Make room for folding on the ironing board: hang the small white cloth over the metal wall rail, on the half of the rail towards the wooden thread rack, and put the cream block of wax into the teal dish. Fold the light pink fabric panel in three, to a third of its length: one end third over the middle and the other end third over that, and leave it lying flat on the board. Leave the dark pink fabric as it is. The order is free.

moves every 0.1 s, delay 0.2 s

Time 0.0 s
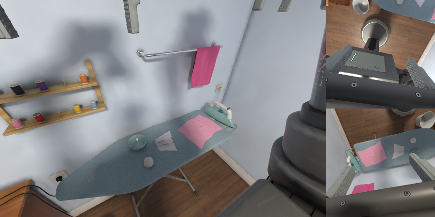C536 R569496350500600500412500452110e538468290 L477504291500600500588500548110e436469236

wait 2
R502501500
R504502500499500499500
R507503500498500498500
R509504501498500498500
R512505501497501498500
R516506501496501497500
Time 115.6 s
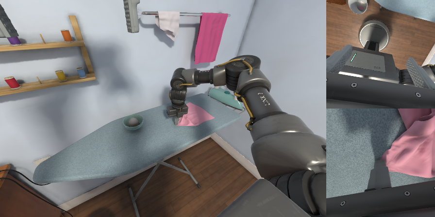C536 R519628388499600504595500530000e569539356 L477504291500600500588500548110e436470237

R510481494499505504500
R513479494499506504500
R516480495499506505500
R518481495499507506500
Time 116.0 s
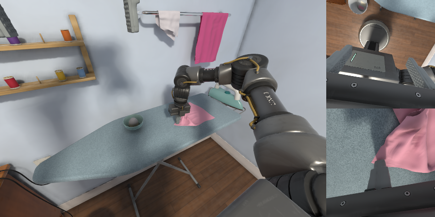C536 R522624386496600503596503526000e575537354 L477504291500600500588500548110e436470236

R520482497499508506500e532494488
R521483497498508506500
R518485497498507505500
R515488498499505504500
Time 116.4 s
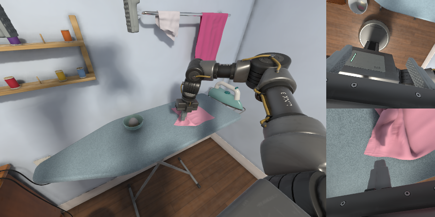C536 R529616384488599502598511516000e587535350 L477504291500600500588500548110e436470236

R508493499500503502500
hold
hold
hold
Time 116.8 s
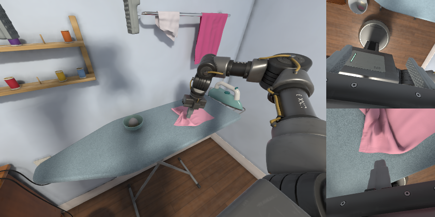C536 R535611384482598502598517508000e596535346 L477504291500600500588500548110e436469236

hold
hold
R501499500
R501499500
R501500500
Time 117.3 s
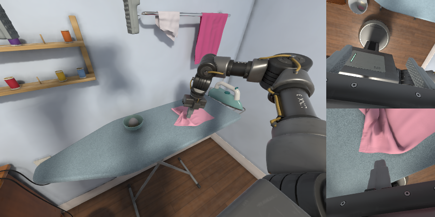C536 R535611384483598502598517509000e596535346 L477504291500600500588500548110e436469236

hold
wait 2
R495503501500497499510
R488507503500493497514
R481511505501488494500
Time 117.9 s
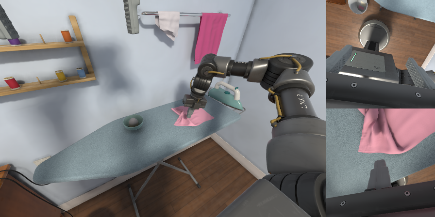C536 R535612384483599502598517510002e595535347 L477504291500600500588500548110e436469236

R478513506501485492509
R476515506502484492500
R477515506502484493504
R482517505501487494500
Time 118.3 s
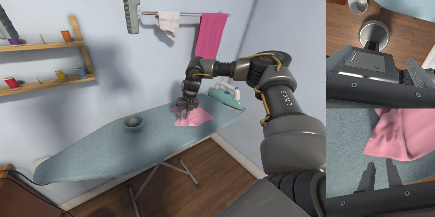C536 R528616386491600500596508526023e585534351 L477504291500600500588500548110e436469236

R487518504501491496500
R493518502501496498500
R498517501
R500514500500500500500
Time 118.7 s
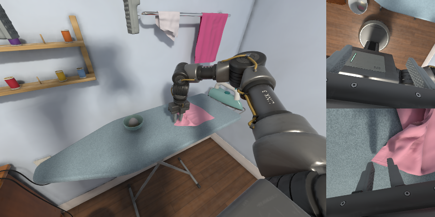C536 R521625388499600501591500542027e570537355 L477504291500600500588500548110e437469236

R500512500
hold
R500503499
hold
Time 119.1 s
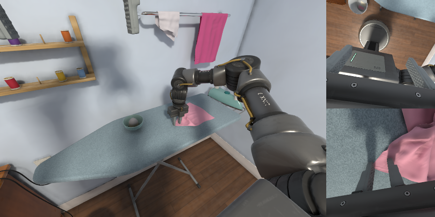C536 R521629388499600501591500542027e569539356 L477504291500600500588500548110e436470237

R500503500500500500490
R500503500500500500490
hold
R500503500499500500503
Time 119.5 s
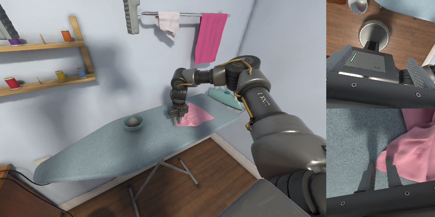C536 R521629388499600502591500542017e569539356 L477504291500600500588500548110e436470236

R500503500499500500494
hold
hold
hold
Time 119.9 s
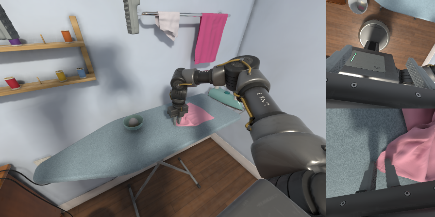C536 R521629388500600501591500543012e569539356 L477504291500600500588500548110e436470236

R500503500500500501496
hold
R500503499500500500495
hold
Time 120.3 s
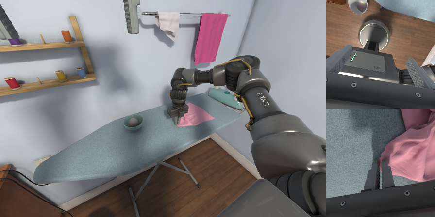C536 R521629388499600501590500543006e569539356 L477504291500600500588500548110e436470237

hold
hold
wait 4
R502496498500503501500
R503489496501505501500
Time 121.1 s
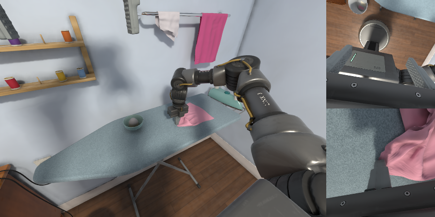C536 R521629388499600502590500543000e569539356 L477504291500600500588500548110e436470236

R503484497501505501500e507488496
R502485496501504500500
R501490497501503500500
R500497499
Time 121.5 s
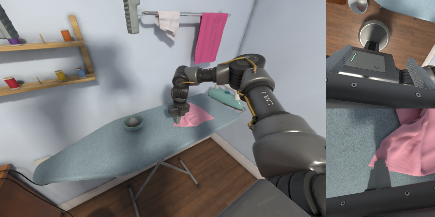C536 R522625387499600502593500538000e572537355 L477504291500600500588500548110e436470236

R500500501
hold
R500500500500500500507
R499500500500503500500
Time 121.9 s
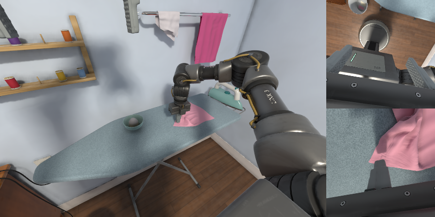C536 R522623386499600503594500535000e573535354 L477504291500600500588500548110e436470236

R498500500501508500512
R497501501502512500500
R497502501502515500508
R496502501502517501500
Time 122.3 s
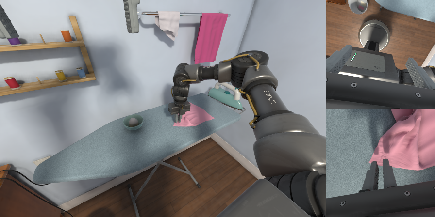C536 R521623387499600504596500528012e572535354 L477504291500600500588500548110e436470236

R497502501503518501507
R497502501503517500500
R497502501502515500503
R497502500501511500500e497498500
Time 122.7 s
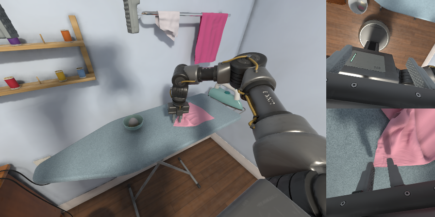C536 R520624387499600508600500504027e571537355 L477504291500600500588500548110e436470236

R499503500501508500500
R499506500501504500500e496497500
R499509500e497498500
R499510500
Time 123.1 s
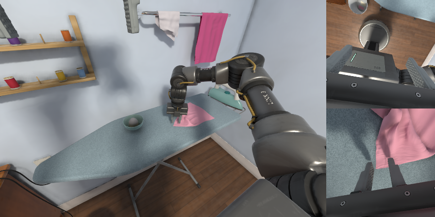C536 R519625387501600510599500489030e570536355 L477504291500600500588500548110e436470236

R500509500
R500506500
hold
R500503500500500500494
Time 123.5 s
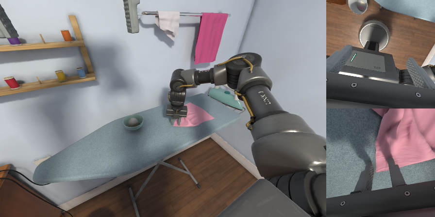C536 R519628388501599510599500489030e569537355 L477504291500600500588500548110e436470236

hold
hold
hold
R499503500500500501490
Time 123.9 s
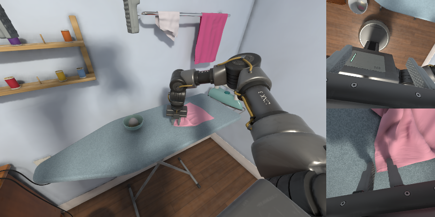C536 R519628388501599510599500489024e569537356 L477504291500600500588500548110e436470237

R499503500500500501490
R499503501500500500503
hold
R500503500500500500492
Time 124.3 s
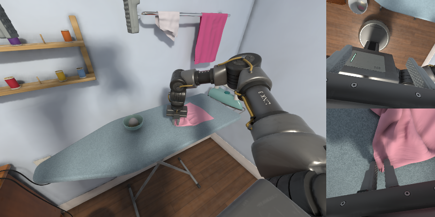C536 R519628388501599510599500489015e569537356 L477504291500600500588500548110e436470237

R500503500500500501491
R500503501500500501491
hold
R499503500500500500504
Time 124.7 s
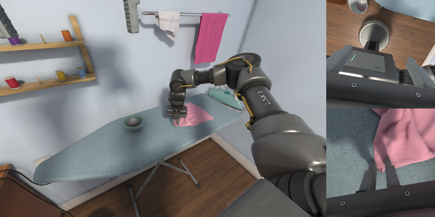C536 R519628388501599510599500489010e569537356 L477504291500600500588500548110e436470237

hold
hold
R499503500500500501497
hold
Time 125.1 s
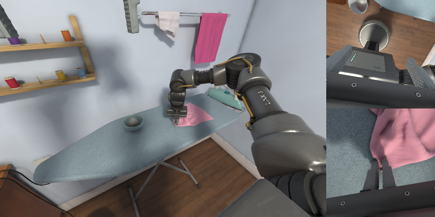C536 R519628388502599511599500489008e569537356 L477504291500600500588500548110e436470237

R500503500499500500494
hold
hold
hold
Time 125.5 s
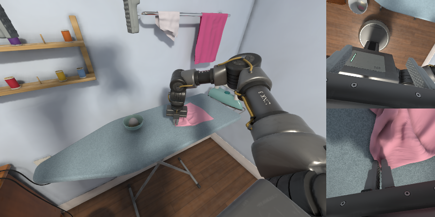C536 R519628388501599510599500489006e568537356 L477504291500600500588500548110e436470237

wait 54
R500502500
R500501500
R500500500
R500499500
R500498500
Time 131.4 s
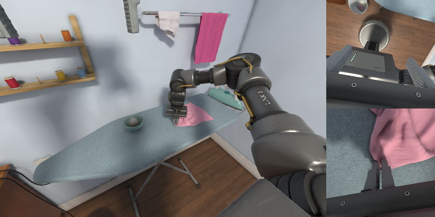C536 R519628388501600510599500489006e569537355 L477504291500600500588500548110e436470236

R500498500501500500490
hold
hold
hold
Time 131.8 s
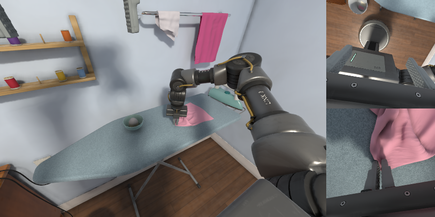C536 R519628388501599511599500489002e569537355 L477504291500600500588500548110e436470236

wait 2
R503494497500497501500
R506487495500494502500
R509484494500493503500
R511485494499493504500
R513485495499491504500
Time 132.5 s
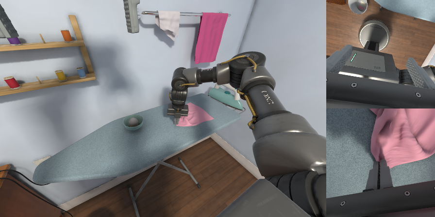C536 R520625387500599511600501493002e572535354 L477504291500600500588500548110e436470236

R515485496499489505500
R517485496499488505500
R518486496498488505500
R518486497498489505500
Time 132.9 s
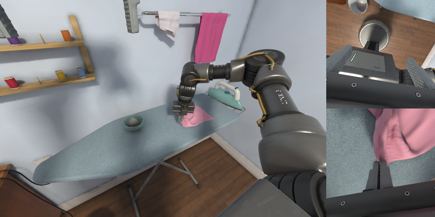C536 R525619385492599509600507506002e583533351 L477504291500600500588500548110e436470236

R517487498499490505500
R514490498499491504500
R509493498499494503500
R505496499499497501500
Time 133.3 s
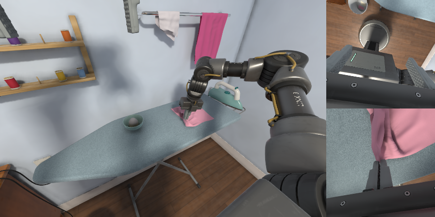C536 R533613383484598505597515521002e594533346 L477504291500600500588500548110e436470236

hold
hold
hold
hold
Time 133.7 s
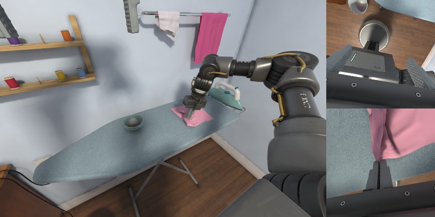C536 R535611383481598503595518527002e597533345 L477504291500600500588500548110e436470236

R506502501499497503500
R513503503498495507500
R519505505497493510500
R521506505496492511500
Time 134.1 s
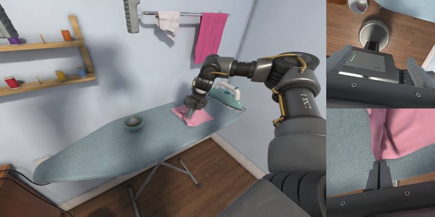C536 R538612384477597501593522530002e601535344 L477504291500600500588500548110e437470236

R521507505496492511500
R519508506497492510500e510508495
R516509506497494508500
R516510507496495507500
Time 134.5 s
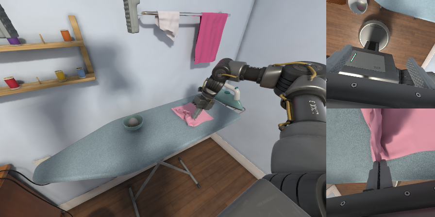C536 R545614385464593493586536537002e607539341 L477504291500600500588500548110e436470236

R516512507496496507500
R515512507496496507500e498511504
R513511506497497507500e497512504
R510508505497497506500
